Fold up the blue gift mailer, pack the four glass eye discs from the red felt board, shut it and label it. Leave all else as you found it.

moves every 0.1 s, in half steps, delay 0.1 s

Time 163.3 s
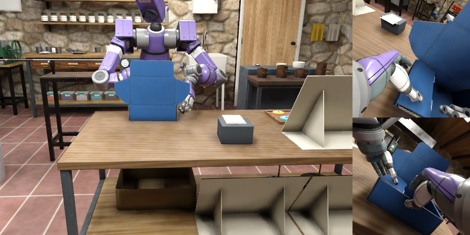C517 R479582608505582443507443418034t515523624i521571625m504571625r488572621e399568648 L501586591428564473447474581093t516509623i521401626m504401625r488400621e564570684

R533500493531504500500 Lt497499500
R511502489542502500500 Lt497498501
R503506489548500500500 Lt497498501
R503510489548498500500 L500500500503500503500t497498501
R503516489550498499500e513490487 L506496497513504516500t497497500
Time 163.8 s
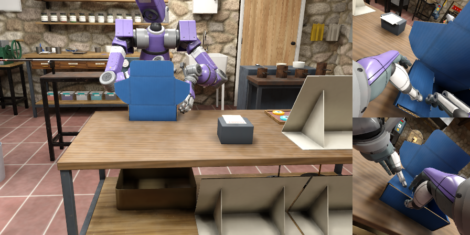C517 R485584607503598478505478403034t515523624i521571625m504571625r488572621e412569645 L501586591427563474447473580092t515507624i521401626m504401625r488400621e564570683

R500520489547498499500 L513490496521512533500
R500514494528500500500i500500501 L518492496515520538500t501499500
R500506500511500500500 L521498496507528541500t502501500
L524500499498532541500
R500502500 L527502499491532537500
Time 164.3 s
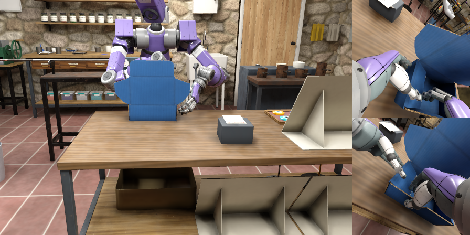C517 R485586607504600500505500400034t515523624i521572626m504571625r488572621e414568643 L504584591408538497477451584090t514506624i521401626m504401625r488400621e569566684

L528508497484534532500
L523512497476536527500
L516516499467532518500
L508518500462522513500
L503520503456510504500
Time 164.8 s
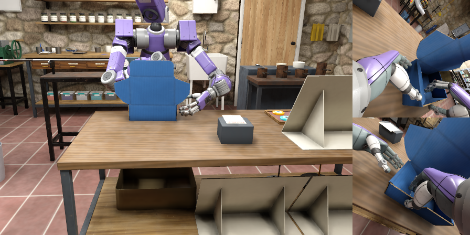C517 R485586606504600500505500400034t515523624i521571626m504571625r488572621e413568643 L509587591404520517511471595090t515506624i521401626m504401625r488400621e562570681

R500504500500500497500 L496520507455496497500
R503518500500500486500i501500499 L487516510465476496500
R507530501502500473500i501501499 L482512510476464498500
R516538502503500469500 L487506507489472500500
R524538502502500470500 L496500501496488501500
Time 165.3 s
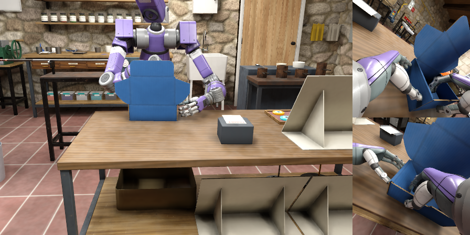C517 R487591607519598501505500400034t515523624i521571625m504571625r488572621e409572649 L507590592403525494493498600091t514507624i521401626m504401625r488400621e557579694

R530532502502500476500 L496500499499494501500
R528522500502500484500i500500501 L494500500500494500500t501498501
R527514502500500492500 L493500501501494501500t501497501
R528510503501500493500i500501501 L491500503501492501500t502496501
R531512506501498493500 L490502501500492500500t503495501
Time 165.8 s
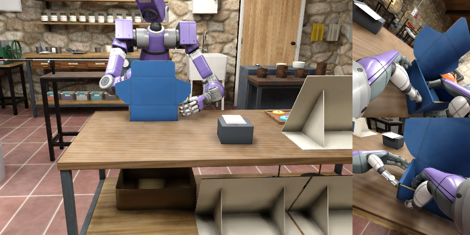C517 R493595606531595500504499400033t515523624i520569624m504571625r488572621e409575653 L507590592403524489489499599094t512509624i521401626m504401625r488400621e557579695

R530512507i502504501 L486504500500492500500t504494502
R524512507i502505502 L483504500t505493502
Ri503505502 Lt506491502
Ri503505502 Lt507490502
Ri503502501
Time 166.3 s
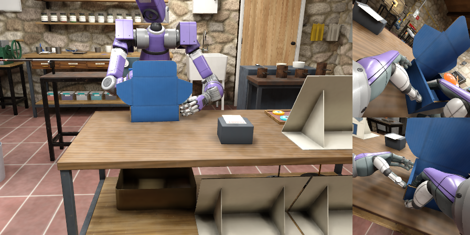C517 R497597607533594501504499400035t515523624i519573626m504571625r488572621e411576654 L507590592404524486486499599092t513507624i521400625m504401625r488400621e557580697

Ri504501500 Lt506492502
Li500502500
R508500503i504499500
Ri504498500 L489502500t506493501
R511498503 Li500502500
R513498504i504497500 L487504499t507493502
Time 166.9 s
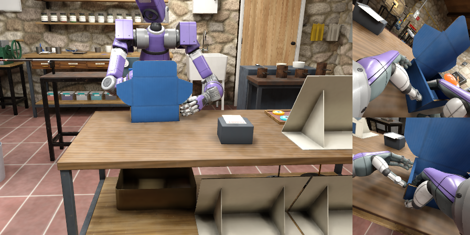C517 R497597606533594501503500400035t515523624i520573626m504571625r488572621e411576654 L507590592404524486485499599091t514506624i521400625m504401625r488400621e557580697

R513506504e500498497 L487504499i501502501
R513514504i504497500e497500500
R511514506i504497500 Lt507492502i501502501
L487500499504498501500
R507508507 L494494497518504502500t507492501
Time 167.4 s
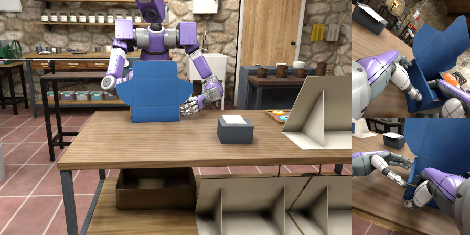C517 R497598606533594500503499400034t515523624i521572625m504571625r488571621e411576653 L507590592404524486485498599091t514506625i521400625m504401625r488400621e557580697

R503506506 L501486493534510500500
Ri503497500 L503480492544510499500t508494501
Rr499501501 L499478493547504496500
Ri501497500r499502501 L490480496543492486500t502500500i500501500
L486484497531482478500t499502499
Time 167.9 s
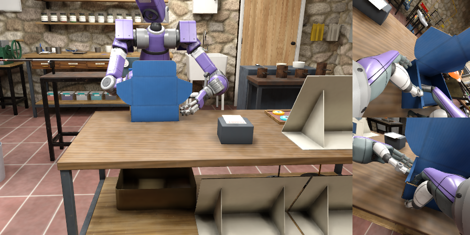C517 R497598607534594501504499400034t515523624i523572626m504571625r488569621e410576654 L507585591405530498487465593083t521499626i522402626m504401625r488400621e567570688

Ri501497500r498504502 L489496500509480477500t495506499
Ri500497499r498505502 L491506503492486480500t495506499
L496514504485494487500t496504499i499499500
Ri500497499r498506502 L500518503483498494500
R501508501i500498500r499506502 L501524501489500497500t497501500i500499500
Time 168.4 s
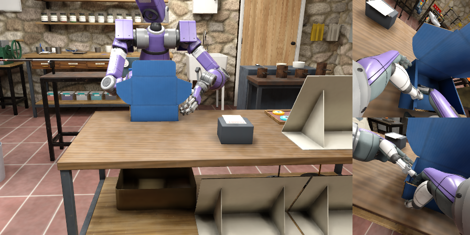C517 R497598607534594501505499400033t515523624i523570625m504571625r487569621e410576654 L505586591410543487473470591090t519506624i521402626m504401625r488400621e569569690

Ri499498500r499507502 L500528503t493500500
L499532501
R503510500i499499500r499507502 L499534501t485496501
R503510500i499501500r499507502 L499530501t482495501
R503510500i499502500r499508502 Lt479493502
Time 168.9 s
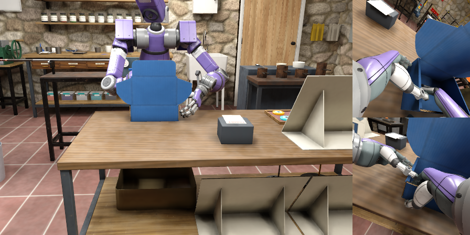C517 R497598607533594500505499400033t515523624i522569625m504571625r487571621e411576654 L506590591410542486473472592096t531512623i521401626m504401625r488400621e568570691

Ri499502500 L497522503t476491502
Rr500508502 Lt474489502
Ri500501500 Lt472488501
Lt470487501
R501506499t500502500i500497500m500497500r500502502 L499518501501502496500t475489501i500502500m500503500r500504500
R490494501t500505500i500495500m500495500r500497501 L500498497520504500500t483489501i500504500m500505500r500506500
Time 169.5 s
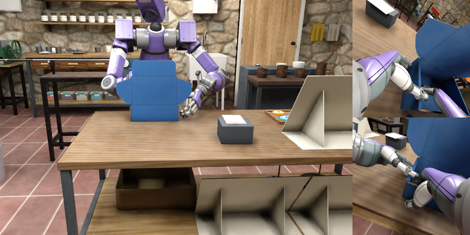C517 R497598607533594500505499400033t515523624i521571625m504570625r487572621e411576654 L505590591410541487473470592094t529510623i521402626m504402625r488401621e568570690

R476480504501496501500i500495500r500496500 L506474492538508504500t486491501i500504500m500505500r500506500
R466474505499490513500t499504500i500495500m500495500r500493499 L511456492537512500500t491491501i500504500m500504500
R460476505496484524500t499504500i500495500m500495500r500494500 L521446499524514490500t498497501i500501500m500501500
R453484504496480530500i500495500m500495500r500495500 L547450513504516473500t500487501i500506501m500504500
R445488501494480531500t500504500i500495500m500495500r500495500 L569454524485518459500t500498500i500501500m500501500
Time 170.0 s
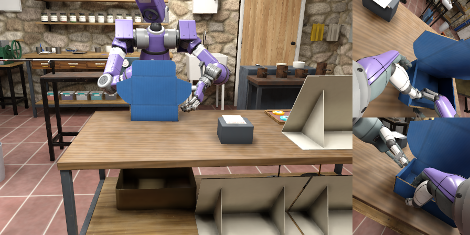C517 R488593609520598501515498401018t515530624i521562625m504562625r487564622e405572650 L511580592413549506478450584077t515499625i521407626m504407625r488407621e572560680

R435490497494480531500t500504500i500495500m500495500r500494500e455466480 L582456532476520453500t500494500i500503500m500502500
R434494495494482528500t500504500i500495500m500495500r500495500e452466486 L582460534476520453500t501487500i500508500m500505500
R455498497496490518500t500504500i500494500m500495500r500494500 L580458530476520453500t500503499i500500499m500499500
R483500500t500504500i500494500m500495500r500494500 L578454527476520450500m500498500
R499500501t500504500i500494500m500495500r500494500 L576452526475522449500t500510499
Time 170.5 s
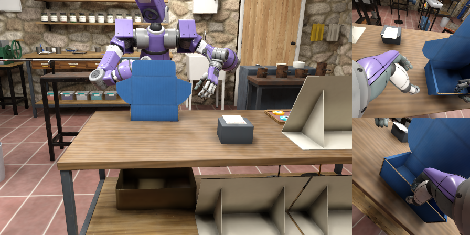C517 R474592608500600498527498404005t515535624i521554626m504555625r487556622e396566648 L533569600444583504479481596070t515494625i521410625m504409625r488407621e585546688

R500498503m500496500r500495500 L576450526475522449500i500498500e538440541
R500486506487500499500t501510497i500493497m500498499r500494500 L575452524476520450500e535440547
R500468506476500498500t502520492i499488494m500497497 L575452522475520452500
R500448503470500498500t503528487i498484492m500495496 L576448520473522450500
R501436496470500498500t503525489i498483492 L569452519476520453500
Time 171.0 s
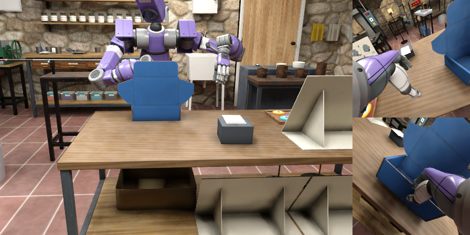C517 R474585608501599484527484405000t515539623i519553625m504552624r487550623e395566648 L555557606487598489496511599075t515498624i521408625m504408625r488407621e594530701

R503438477473500498500i500481492m501492496r502493497 L545468512486512469500
R504448465480500500500e504478476
R504470470489500500500
R501488487t502524489m500494497 L499502499500500500500
hold
